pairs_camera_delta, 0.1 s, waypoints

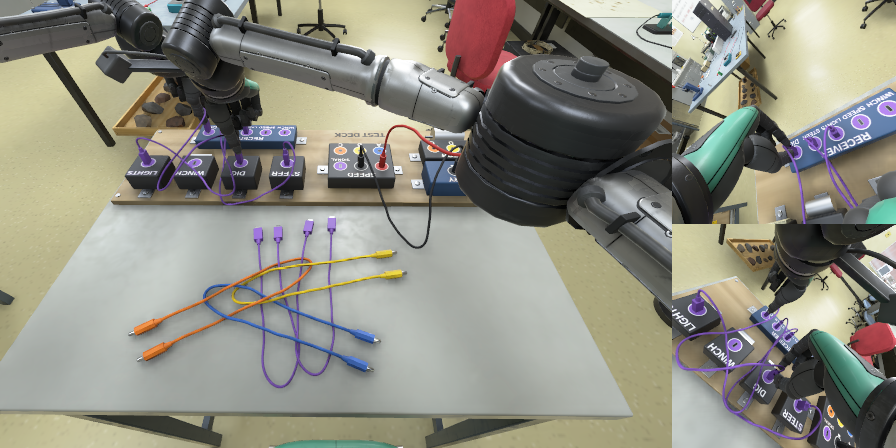R -173 -142 522, 1 65 76, -21 -74 64, 1, tips 15 34 124, 16 58 125, 6 43 74, -10 40 66, -21 39 60. L -265 -220 605, -1 64 77, 8 76 -64, 0, tips 15 -36 124, 16 -56 125, 6 -44 74, -10 -40 66, -21 -40 59. Base. Head 0 40. Camera 400, 0 -64 -77

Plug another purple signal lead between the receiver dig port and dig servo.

R: position x=+0 y=+2 z=+2 rotation rx=+0.0 ry=-0.4 rz=+0.3 grip=-1 thumb thumb_x=+0 thumb_y=+2 thumb_z=+0 index index_x=+0 index_y=-1 index_z=+0 middle middle_x=+0 middle_y=+0 middle_z=+0 ring ring_x=+0 ring_y=+0 ring_z=-1 little little_x=+0 little_y=+0 little_z=+0 | L: position x=+0 y=+2 z=+3 rotation rx=+0.1 ry=+0.2 rz=-0.3 grip=+1 thumb thumb_x=+0 thumb_y=-1 thumb_z=+0 index index_x=+0 index_y=-1 index_z=+0 middle middle_x=+0 middle_y=+0 middle_z=-1 ring ring_x=+0 ring_y=+0 ring_z=+0 little little_x=+0 little_y=+0 little_z=+0 | base forward=+0 left=-1 turn_left=+0.0 | head pan=+0.2 tilt=-0.1
